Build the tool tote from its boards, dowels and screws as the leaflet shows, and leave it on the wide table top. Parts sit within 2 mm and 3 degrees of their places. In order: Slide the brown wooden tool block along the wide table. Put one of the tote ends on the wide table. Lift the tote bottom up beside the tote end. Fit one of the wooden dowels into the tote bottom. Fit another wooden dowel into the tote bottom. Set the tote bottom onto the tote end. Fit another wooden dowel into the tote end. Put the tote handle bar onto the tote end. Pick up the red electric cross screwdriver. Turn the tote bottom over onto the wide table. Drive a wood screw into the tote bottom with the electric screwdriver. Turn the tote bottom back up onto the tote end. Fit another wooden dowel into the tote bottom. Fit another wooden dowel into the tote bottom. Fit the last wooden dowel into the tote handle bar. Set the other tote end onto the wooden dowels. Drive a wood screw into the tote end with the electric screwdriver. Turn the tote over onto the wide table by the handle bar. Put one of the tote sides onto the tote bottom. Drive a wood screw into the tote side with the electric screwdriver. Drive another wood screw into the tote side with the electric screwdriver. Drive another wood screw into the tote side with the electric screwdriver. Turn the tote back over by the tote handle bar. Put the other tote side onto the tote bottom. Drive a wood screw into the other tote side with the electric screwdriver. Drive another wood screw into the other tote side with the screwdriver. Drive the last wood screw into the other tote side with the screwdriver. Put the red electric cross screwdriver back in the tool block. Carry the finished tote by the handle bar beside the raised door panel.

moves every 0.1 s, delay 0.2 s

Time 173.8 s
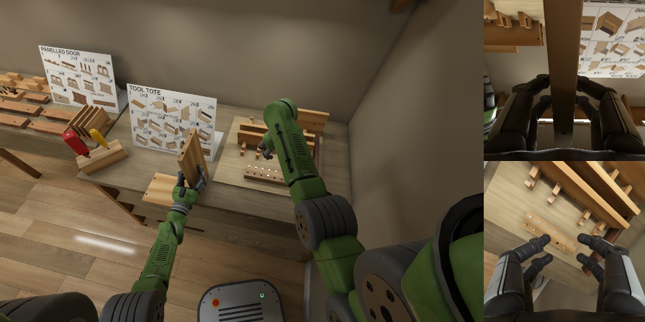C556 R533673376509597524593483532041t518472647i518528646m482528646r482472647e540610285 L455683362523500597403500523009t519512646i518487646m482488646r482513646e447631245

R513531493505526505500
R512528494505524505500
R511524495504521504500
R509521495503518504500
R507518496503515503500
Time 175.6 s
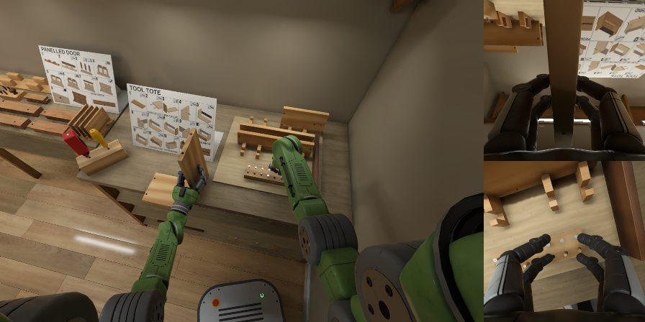C556 R544701371515595528588500453041t518472647i518528646m482528646r482472647e543620280 L455683362523500597403500523009t519512646i518487646m482488646r482513646e447631245

R499500499t500505500i500495500m500495500r500505500
R500501499t500511500i500489500m500489500r500511500
R500502499t500512500i500488500m500489500r500512500
Rt500504499i500495499m500495499r500506499
R500501498t500516494i500478491m500478491r500523491
R500502498t500502500i500497500m500497500r500503500
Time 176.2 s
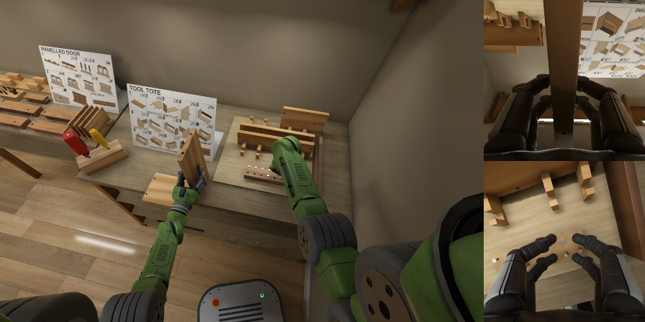C556 R544701371515595528588500453020t518482647i518518646m482519646r482482647e543620280 L455683362523500597403500523009t519512646i518487646m482488646r482513646e447631245

R500503499t500510497i500486495m500486495r500514495
R500503499t500495503i500507504m500507504r500492504
R500502499t500496502i500506503m500506503
R500503499
R500507499
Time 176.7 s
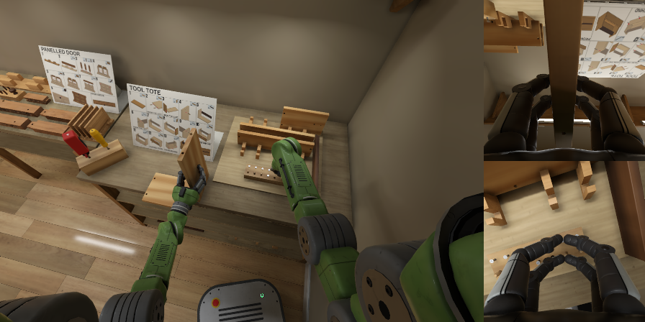C556 R544703371515595528588500453004t518489645i518509644m482509644r482491644e543621280 L455683362523500597403500523009t519512646i518487646m482488646r482513646e447631245

R500510499
R500509499
R500506499 Lt499468481r500454465
R500503499
hold
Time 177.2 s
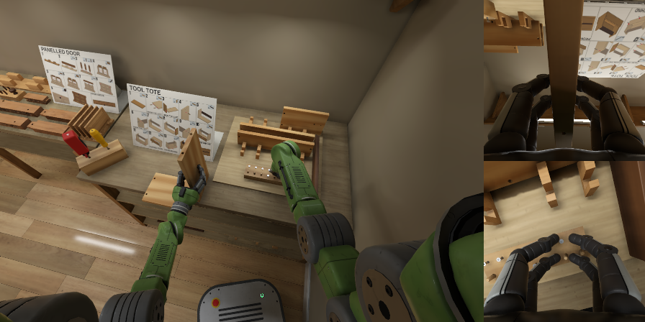C556 R544707371515595527588500453013t518485647i518515647m482515646r482485646e543622281 L455683362523500597403500523009t519512646i518487646m482488646r482513646e447631245

hold
Rt500505500i500495500m500495500r500505500
R501499499499500501500
Rt500505500i500495500
R501499500500500500500t500505500i500495500m500495500r500505500
Rt500505500i500495500m500499500r500501500
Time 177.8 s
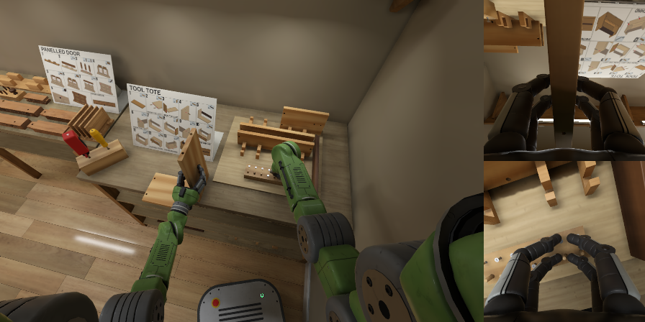C556 R544707371514595527588500453006t518489647i518511647m482511647r482489647e543622281 L455683362523500597403500523009t518512646i518487646m482488646r482513646e447631245

Rt500505500i500495500m500500499r500500499
R500500499t500502499i500496498m500494498r500506498
Rt500504497i500492496m500489496r500511496
Rt500501498i500496497m500494498r500506498
Ri500497498
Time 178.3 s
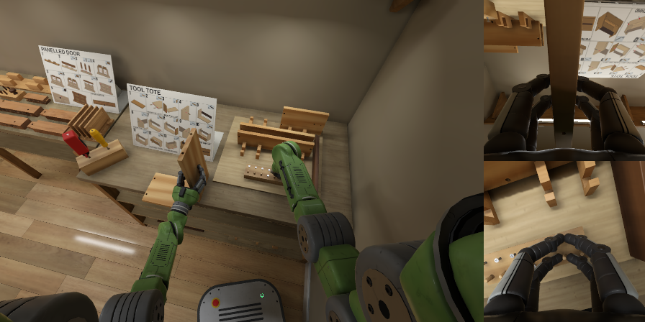C556 R544707371514595527588500453000t519494647i518507647m482510647r482490647e543622282 L455683362523500597403500523009t518512646i518487646m482488646r482513646e447631245

hold
hold
Rm500494498
hold
hold
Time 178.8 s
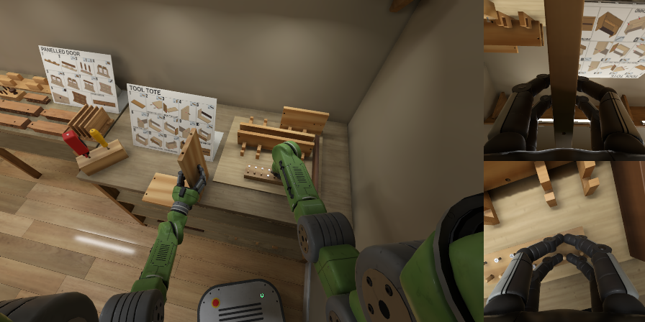C556 R544707371514595527588500453000t518493646i518506646m482510647r482490647e543622282 L455683362523500597403500523009t518512646i518487646m482488646r482513646e447631245

hold
Rr500506498
hold
hold
hold
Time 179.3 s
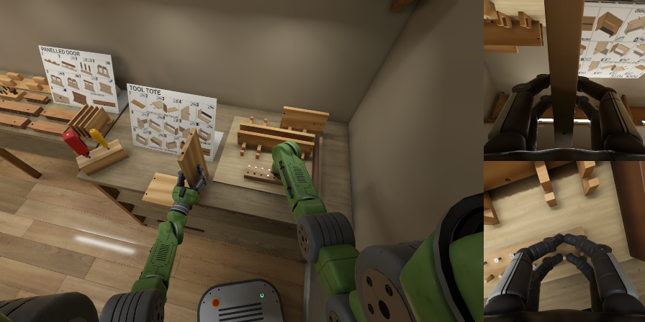C556 R544707371514595527588500453000t518493646i518506646m482510647r482490647e543622282 L455683362523500597403500523009t518512646i518487646m482488646r482513646e447631245

hold
hold
hold
hold
hold
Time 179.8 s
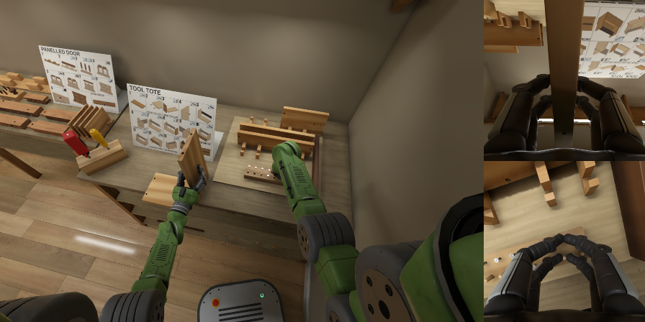C556 R544707371514595527588500453000t518493646i518506646m482510647r482490647e543622282 L455683362523500597403500523009t518512646i518487646m482488646r482513646e447631245

hold
hold
hold
hold
hold
